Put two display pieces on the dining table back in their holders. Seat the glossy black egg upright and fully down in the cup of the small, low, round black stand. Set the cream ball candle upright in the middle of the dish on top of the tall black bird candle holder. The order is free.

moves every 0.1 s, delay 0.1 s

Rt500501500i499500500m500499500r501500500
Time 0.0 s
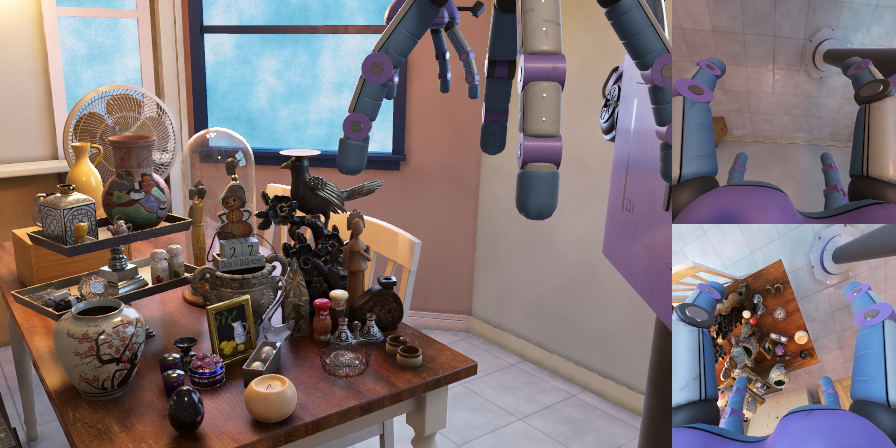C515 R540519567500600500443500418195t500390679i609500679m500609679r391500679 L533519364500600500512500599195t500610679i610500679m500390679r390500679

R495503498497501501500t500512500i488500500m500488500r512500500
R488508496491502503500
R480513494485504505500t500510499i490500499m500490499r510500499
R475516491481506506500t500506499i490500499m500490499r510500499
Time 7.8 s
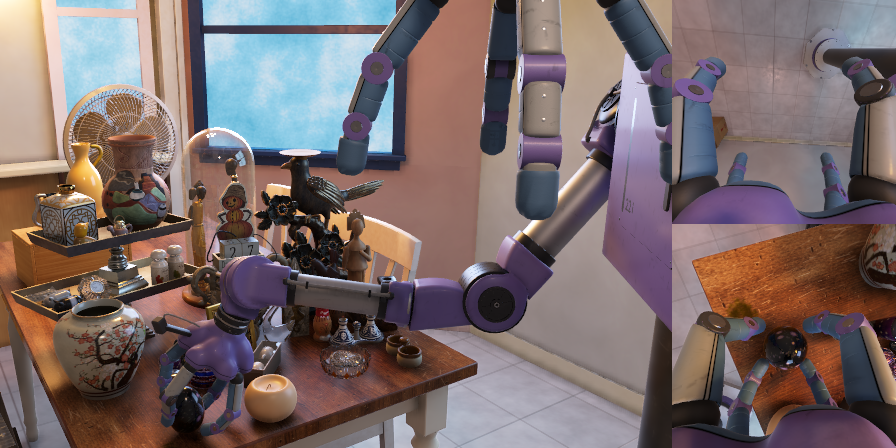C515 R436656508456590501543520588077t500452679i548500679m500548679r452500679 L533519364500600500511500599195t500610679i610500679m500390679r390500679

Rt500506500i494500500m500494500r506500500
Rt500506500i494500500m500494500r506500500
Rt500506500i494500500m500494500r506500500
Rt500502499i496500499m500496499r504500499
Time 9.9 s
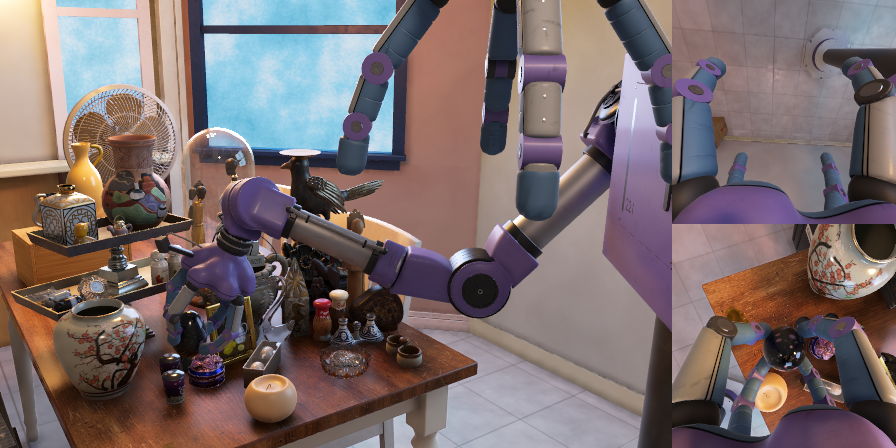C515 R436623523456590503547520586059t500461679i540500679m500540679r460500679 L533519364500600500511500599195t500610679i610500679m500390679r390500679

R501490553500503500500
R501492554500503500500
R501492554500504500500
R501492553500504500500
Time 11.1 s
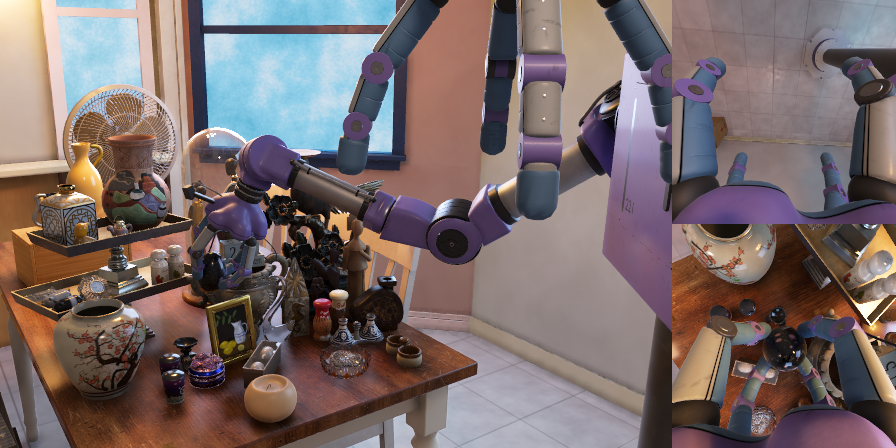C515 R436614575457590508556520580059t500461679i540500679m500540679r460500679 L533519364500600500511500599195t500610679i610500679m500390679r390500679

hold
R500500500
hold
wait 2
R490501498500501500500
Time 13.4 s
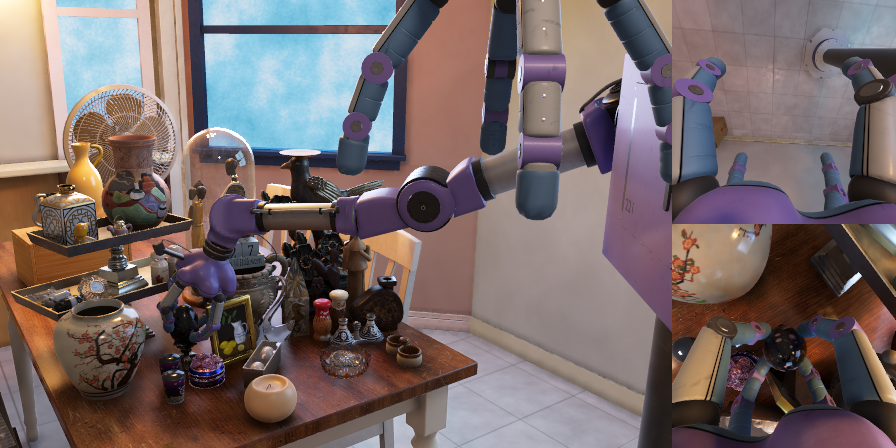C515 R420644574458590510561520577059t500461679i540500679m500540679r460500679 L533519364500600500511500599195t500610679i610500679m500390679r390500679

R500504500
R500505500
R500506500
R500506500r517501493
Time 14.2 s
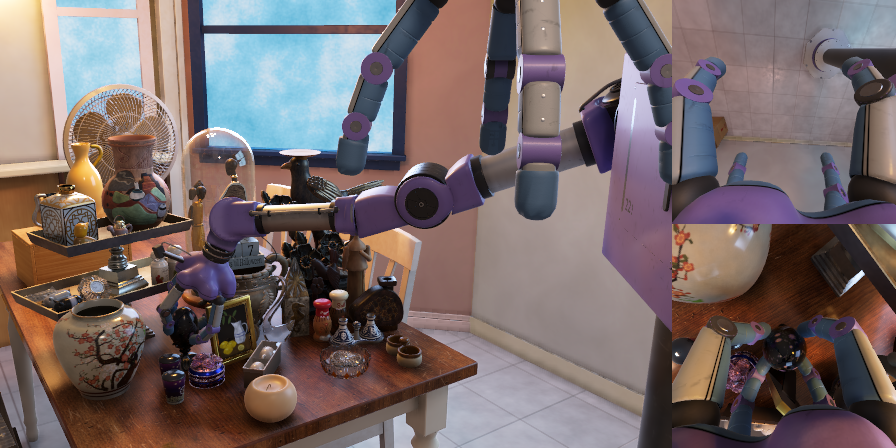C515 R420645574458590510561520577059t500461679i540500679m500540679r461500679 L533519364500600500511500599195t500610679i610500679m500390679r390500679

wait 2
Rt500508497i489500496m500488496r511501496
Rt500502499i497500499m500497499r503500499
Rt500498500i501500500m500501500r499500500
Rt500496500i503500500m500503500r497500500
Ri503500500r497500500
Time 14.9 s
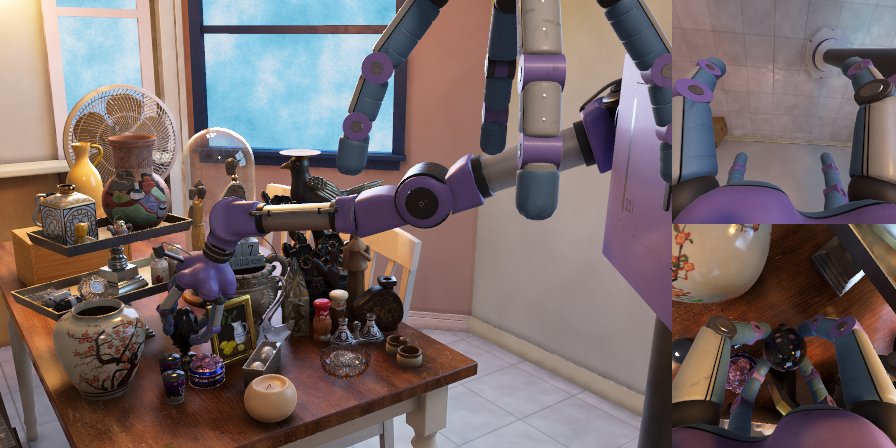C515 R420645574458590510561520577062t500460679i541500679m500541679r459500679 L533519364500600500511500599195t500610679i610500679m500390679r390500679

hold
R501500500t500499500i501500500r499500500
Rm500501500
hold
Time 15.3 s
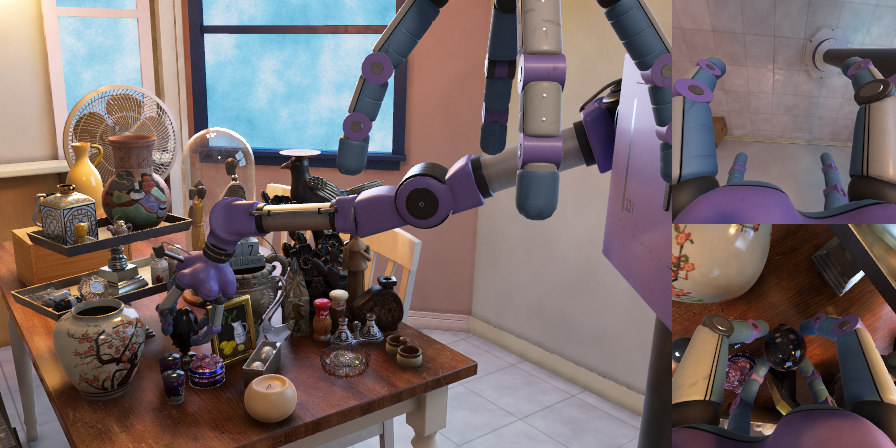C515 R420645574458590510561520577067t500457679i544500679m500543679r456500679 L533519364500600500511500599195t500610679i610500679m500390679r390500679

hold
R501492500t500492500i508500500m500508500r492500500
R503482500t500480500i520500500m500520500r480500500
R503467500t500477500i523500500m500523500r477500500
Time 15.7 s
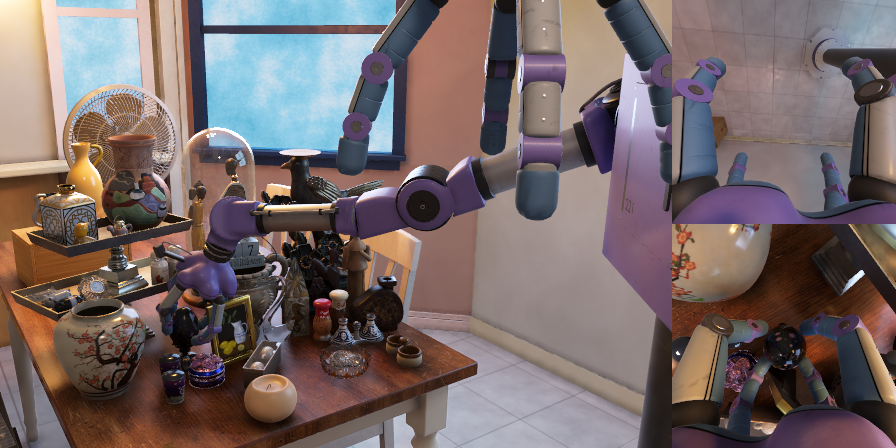C515 R421644574458590511561520577072t500454679i545500679m500545679r455500679 L533519364500600500511500599195t500610679i610500679m500390679r390500679

R501454500t500485500
R500447500
R503448498500499500500
R511457489502495499500
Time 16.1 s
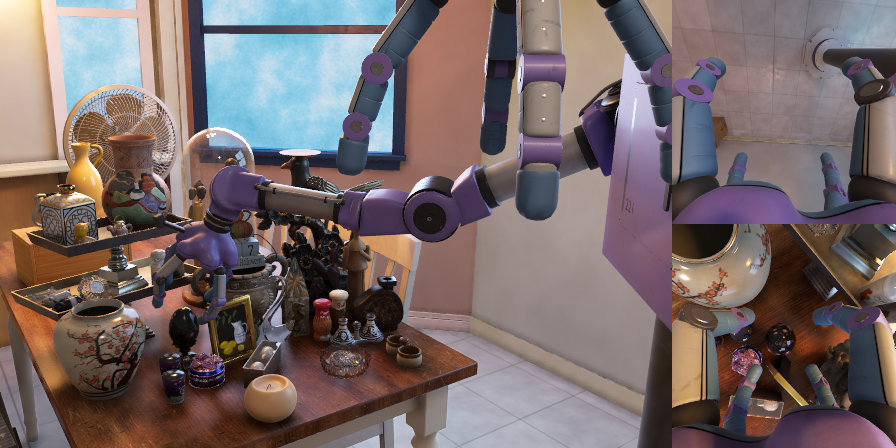C515 R421626574457590511561520577115t500433679i567500679m500567679r433500679 L533519364500600500511500599195t500610679i610500679m500390679r390500679

R520469481504490498500
R525489476505485497500
R525505476505483497500
R525514476505483497500
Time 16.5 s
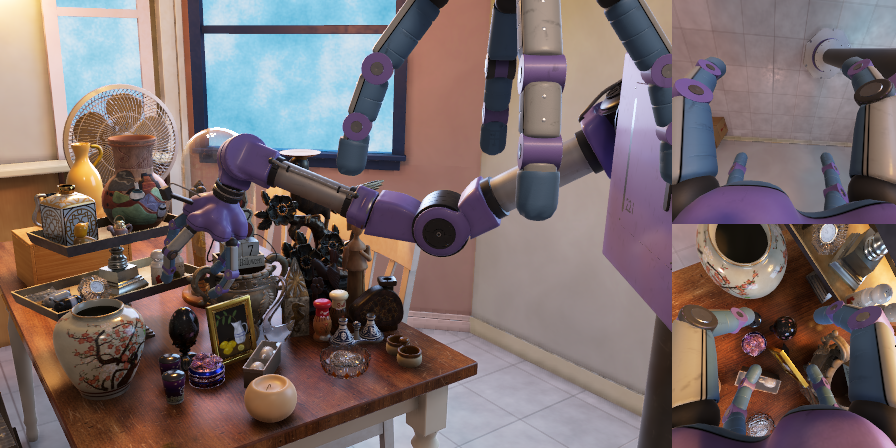C515 R429613567457590510550514585116t500432679i568500679m500568679r432500679 L533519364500600500511500599195t500610679i610500679m500390679r390500679

R524516476506483497500
R524517477506483496500
R524517477506483496500
R525517476505482497500
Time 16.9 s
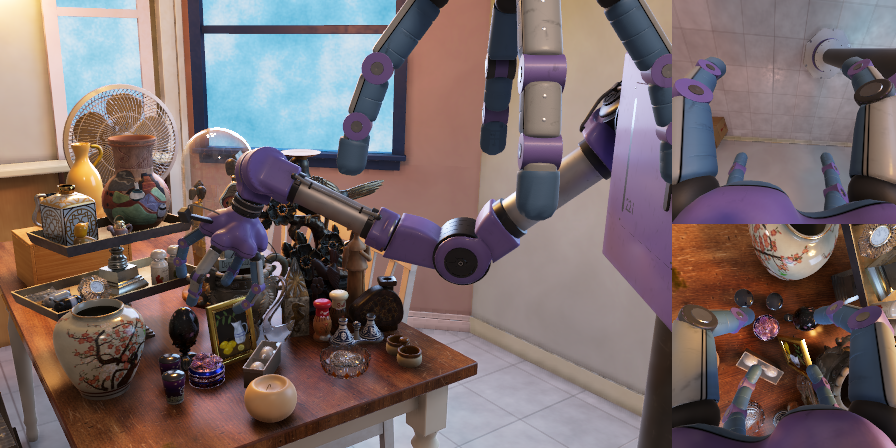C515 R440619557459591508528504596116t500432679i568500679m500568679r432500679 L533519364500600500511500599195t500610679i610500679m500390679r390500679

R525517476505482497500
R524516477506483497500
R524516476506484497500
R524516476506483497500
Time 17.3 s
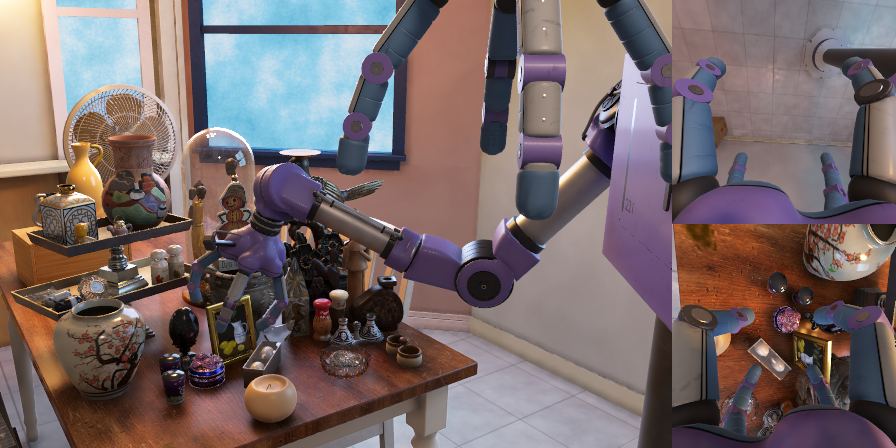C515 R451625547460592506502495600116t500432679i568500679m500568679r432500679 L533519364500600500511500599195t500610679i610500679m500390679r390500679

R524517478506483497500
R524516477506483497500
R524516477505484497500
R524516477505484497500
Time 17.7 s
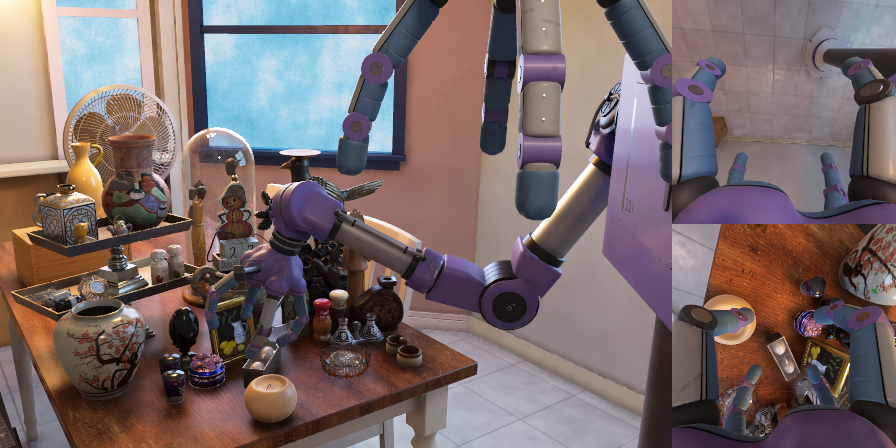C515 R461632537462592505477485596116t500432679i568500679m500568679r432500679 L533519364500600500511500599195t500610679i610500679m500390679r390500679

R524516478506483497500
R522514479506484497500
R520512481505486497500
R515510485503490498500
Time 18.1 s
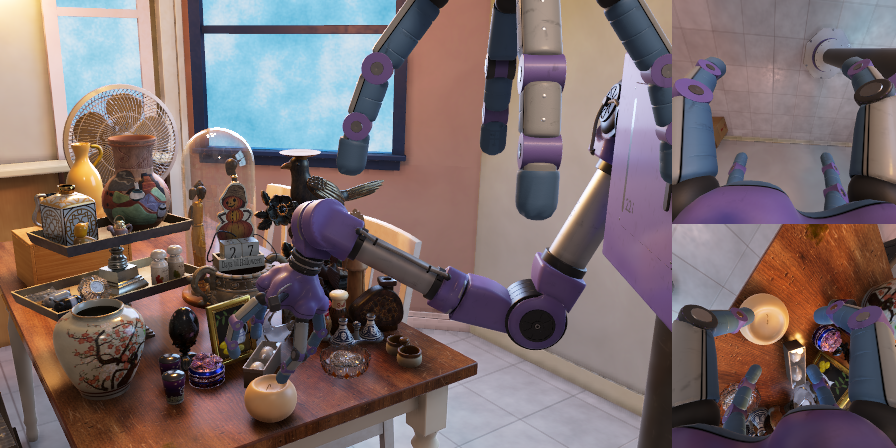C515 R472639528464593504454478586116t500432679i568500679m500568679r432500679 L533519364500600500511500599195t500610679i610500679m500390679r390500679

R511508489502493499500
R507505493501496499500
R503502497501498499500
R501501499
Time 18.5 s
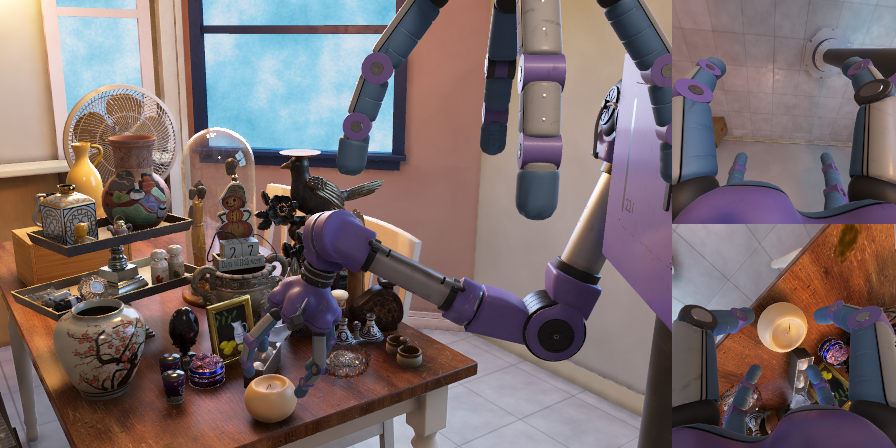C515 R477642522466594504443476579116t500432679i568500679m500568679r432500679 L533519364500600500511500599195t500610679i610500679m500390679r390500679

R501501499500499500500
hold
R500500500
hold
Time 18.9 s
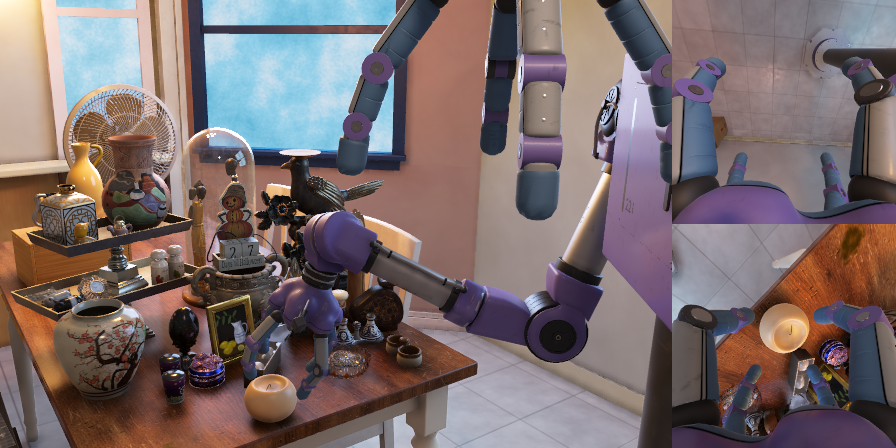C515 R477643522466594504442476578116t500432679i568500679m500568679r432500679 L533519364500600500511500599195t500610679i610500679m500390679r390500679

hold
R498507500
R495514500
R493520501
R492522501
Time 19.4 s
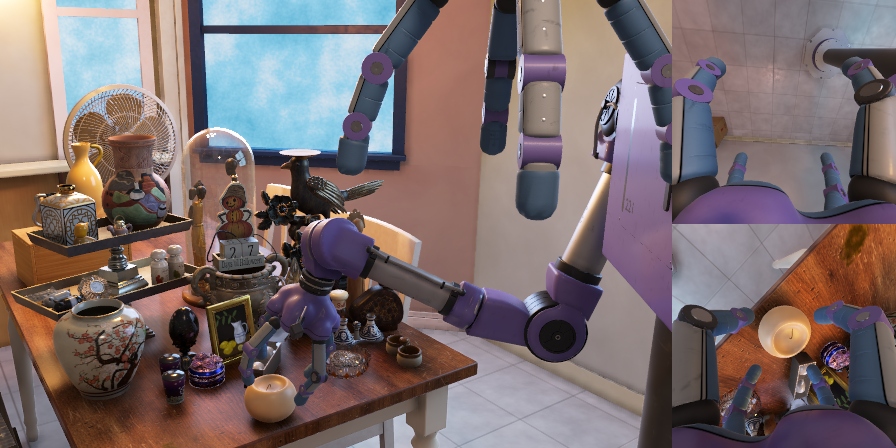C515 R476646522466594504442476578116t500432679i568500679m500568679r432500679 L533519364500600500511500599195t500610679i610500679m500390679r390500679

R492524501
R492522501
R494516500
R497509500
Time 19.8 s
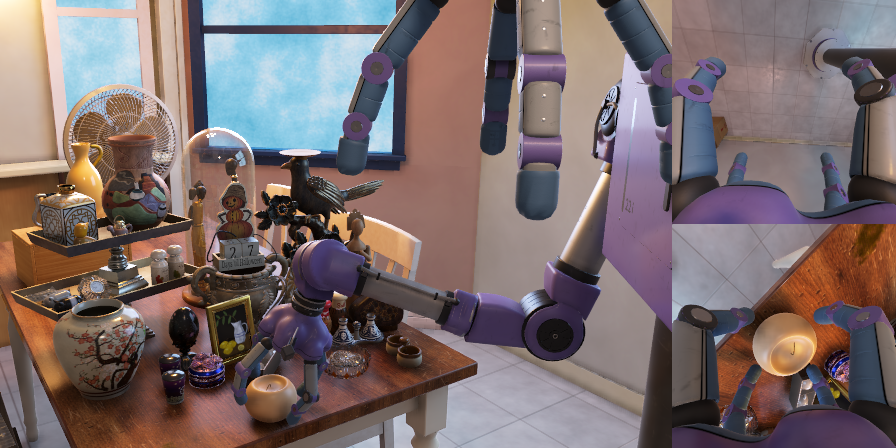C515 R472656522466594504442476578116t500432679i568500679m500568679r432500679 L533519364500600500511500599195t500610679i610500679m500390679r390500679

R499504500
hold
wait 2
R500500500t500505500i495500500m500495500r505500500
hold
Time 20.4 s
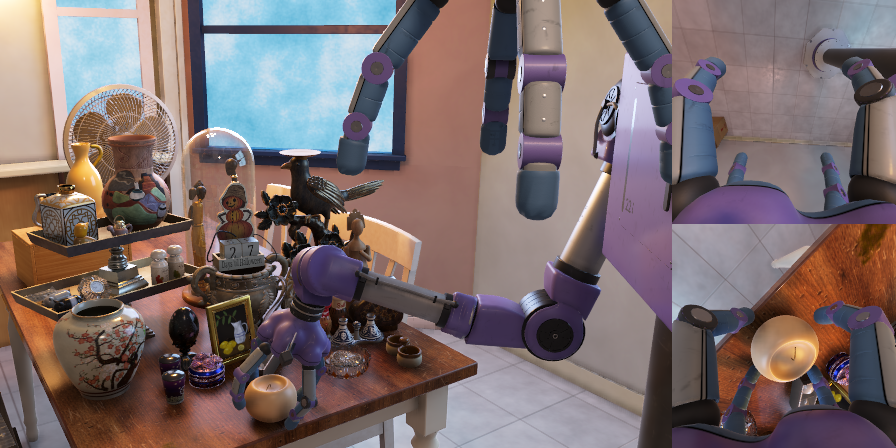C515 R472658522466594504442476578116t500432679i568500679m500568679r432500679 L533519364500600500511500599195t500610679i610500679m500390679r390500679

Rt500505500i495500500m500495500r505500500
Rt500505500i495500500m500495500r505500500
Rt500505500i495500500m500495500r505500500
Rt500505500i495500500m500495500r505500500
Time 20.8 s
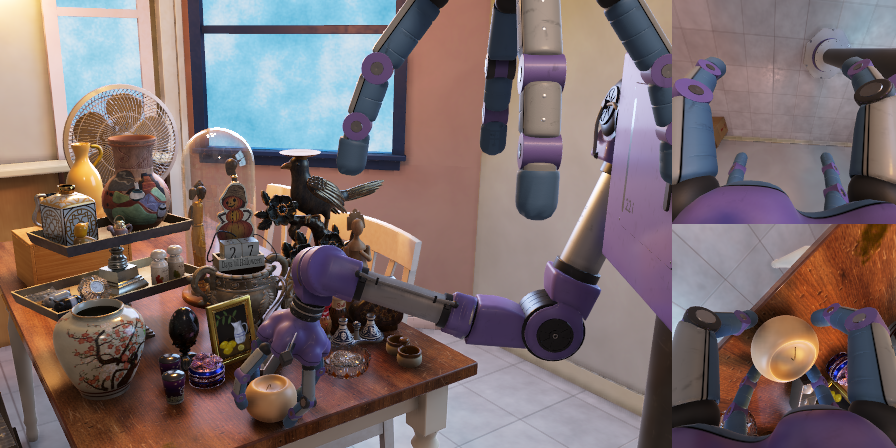C515 R472658522466594504442476578104t500439679i562500679m500563679r438500679 L533519364500600500511500599195t500610679i610500679m500390679r390500679

Rt500505500i495500500m500495500r505500500
Rt500506500i495500500m500494500r505500500
Rt500506500i495500500m500494500r505500500
Rt500506500i499500500m500499500r505500500
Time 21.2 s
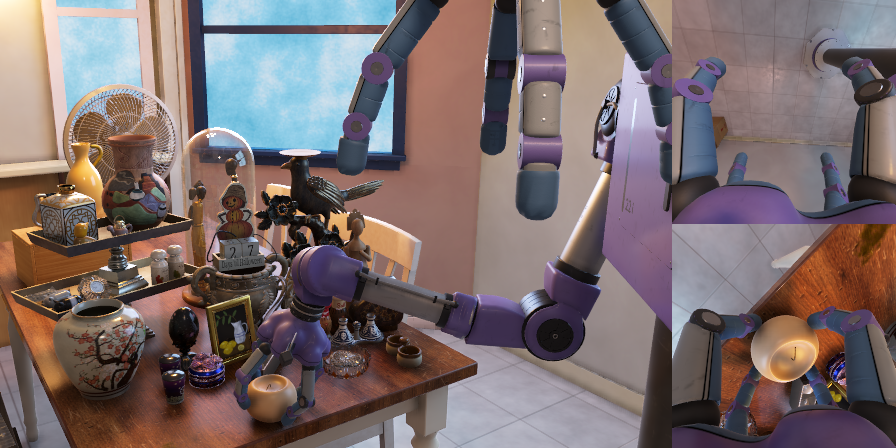C515 R472658522466594504442476578091t500445679i557500679m500556679r444500679 L533519364500600500511500599195t500610679i610500679m500390679r390500679

Rt500501500r505500500
Rt500504499i494500499m500493499r505500499
Rt500509497i485500496m500484496r512500496
Rt500515495i477500493m500477493r520500493
Rt500516495i477501493m500477493r521500493
Rt500515495
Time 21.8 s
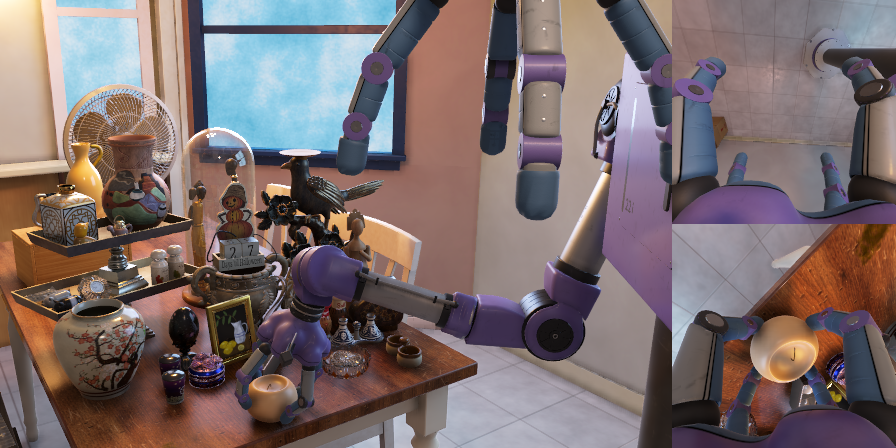C515 R472658522466594504442476578085t500449679i554500678m500554679r448500678 L533519364500600500511500599195t500610679i610500679m500390679r390500679

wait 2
R500488500
R500475501
R499460504
R500450508
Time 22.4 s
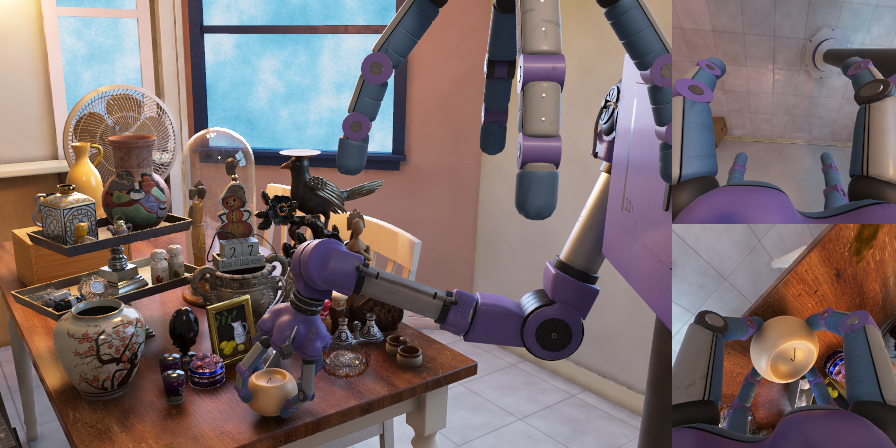C515 R472653523466594504442476578085t500450679i554500678m500554679r448500678 L533519364500600500511500599195t500610679i610500679m500390679r390500679

R501447514
R501448520500501500500
R501452527500501501500
R501454531500502502500
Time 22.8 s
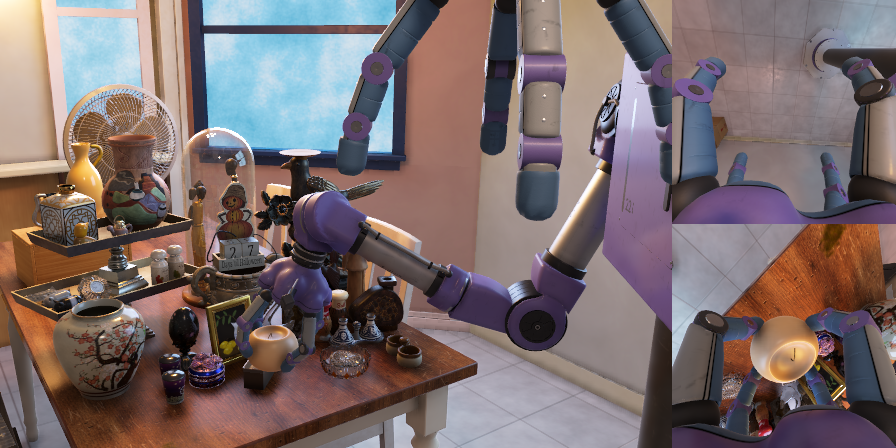C515 R472632528465594504443475578085t500450679i554500678m500554679r448500678 L533519364500600500511500599195t500610679i610500679m500390679r390500679

R502457534501503503500
R502459536501503504500
R502460537501503504500
R502460537501503504500
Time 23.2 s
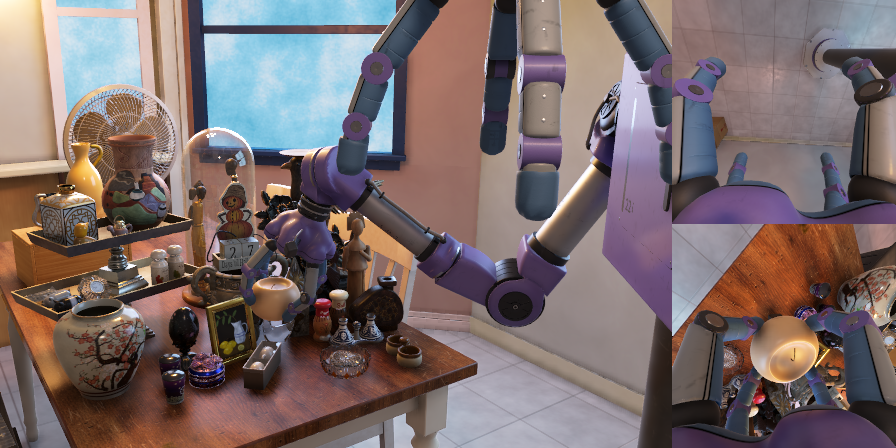C515 R473614542461592506447472580085t500450679i554500678m500554679r448500678 L533519364500600500511500599195t500610679i610500679m500390679r390500679

R501459536501504504500
R502460537501504504500
R502460537501504503500
R502460536501503503500
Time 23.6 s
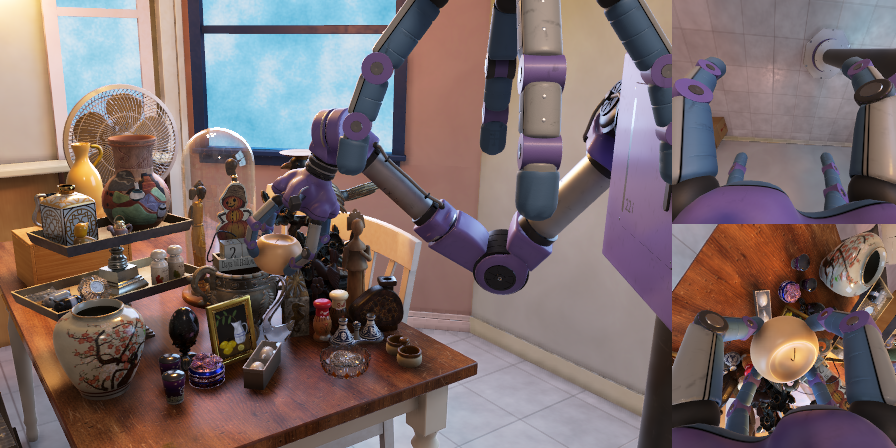C515 R473596558456589510453468582085t500450679i554500678m500554679r448500678 L533519364500600500511500599195t500610679i610500679m500390679r390500679

R502460536501503503500
R502460537501504503500m501477493
R502460537501504502500
R502461538501504501500
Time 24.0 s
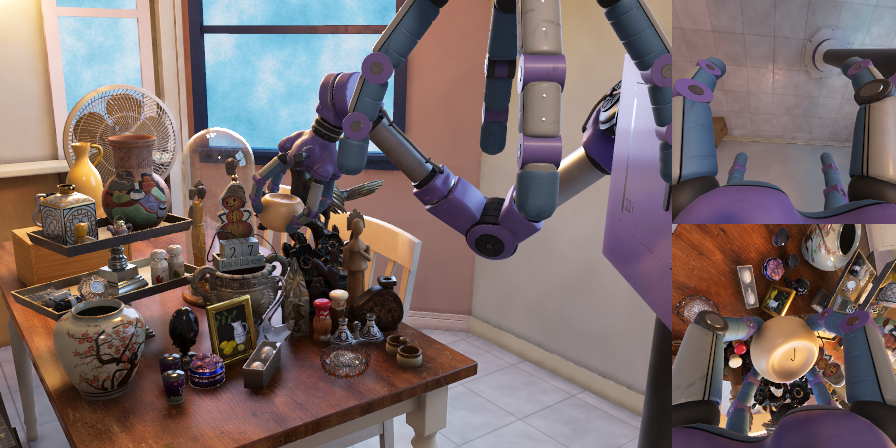C515 R474579574453587513459465584085t500450679i554500678m500554679r448500678 L533519364500600500511500599195t500610679i610500679m500390679r390500679

R502463539501504501500
R501464540500504501500
R502466542500503500500
R502469544501503500500
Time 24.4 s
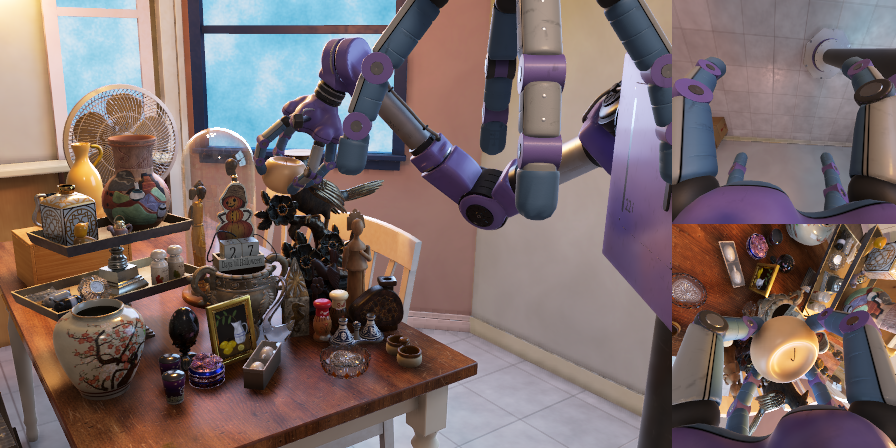C515 R474563591453587516464465586085t500450679i554500678m500554679r448500678 L533519364500600500511500599195t500610679i610500679m500390679r390500679

R502472546501504500500
R502474547500504499500
R503478549500504499500
R503482551500504499500
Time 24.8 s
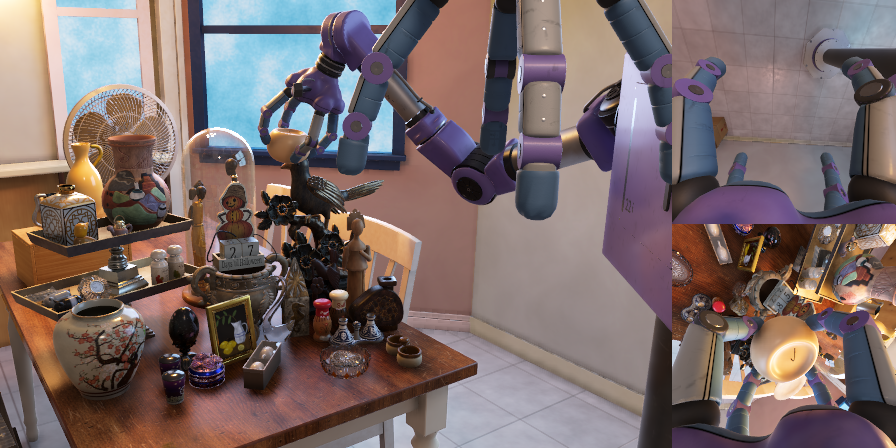C515 R475551611455588517467466588085t500450679i554500678m500554679r448500678 L533519364500600500512500599195t500610679i610500679m500390679r390500679

R503486552500504500500
R502490552501504500500
R502494549501504500500
R502498543501504500500
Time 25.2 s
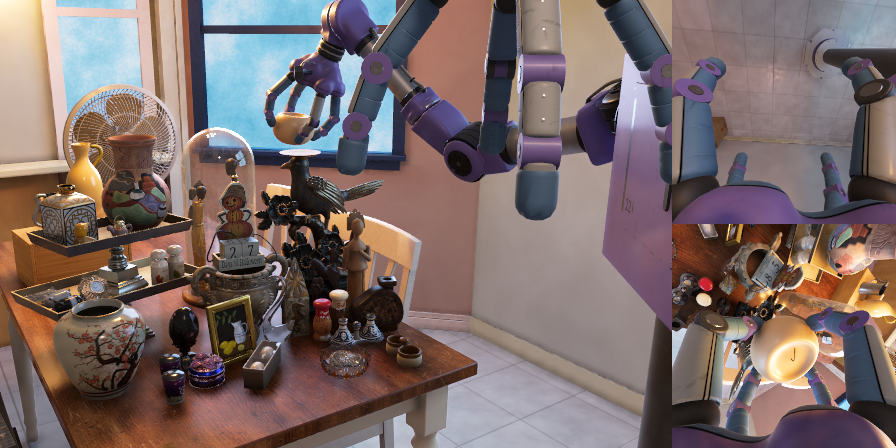C515 R476545633457588518472468590085t500450679i554500678m500554679r448500678 L533519364500600500512500599195t500610679i610500679m500390679r390500679

R502500533
R501501524502502500500
R500501515
R500500507
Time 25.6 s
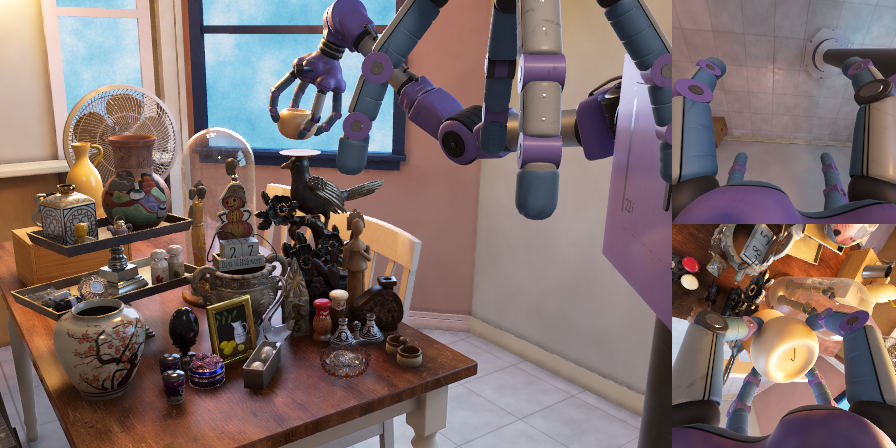C515 R477545649458589519475468591085t500450679i554500678m500554679r448500678 L533519364500600500512500599195t500610679i610500679m500390679r390500679

R499499503501501501500
hold
R500500500
hold
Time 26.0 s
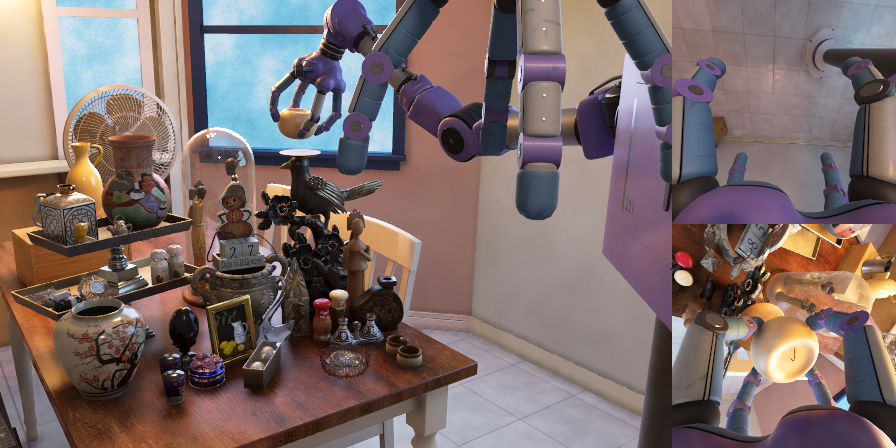C515 R477545651458588521476467591085t500450679i554500678m500554679r448500678 L533519364500600500511500599195t500610679i610500679m500390679r390500679

hold
hold
R501502499499500498500
R502505498498500496500
R503508497497500494500
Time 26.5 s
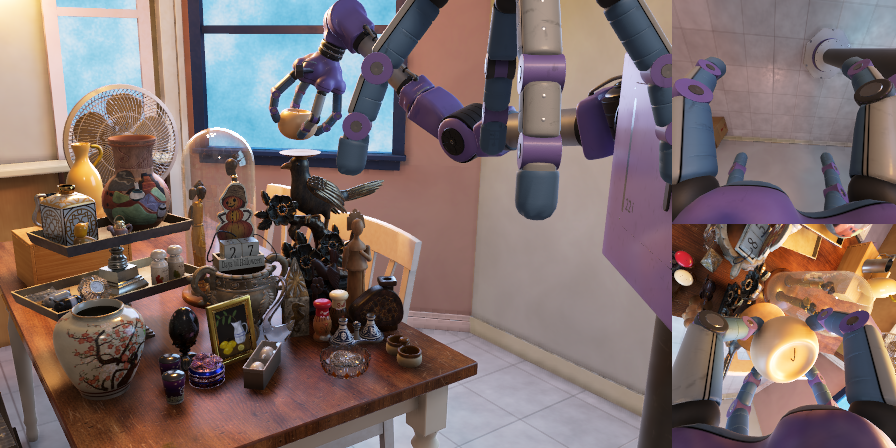C515 R477546651459589520476468591085t500450679i554500678m500554679r448500678 L533519364500600500511500599195t500610679i610500679m500390679r390500679

R503511497497500493500
R502510498497500493500
R501508498498500495500
R500505499
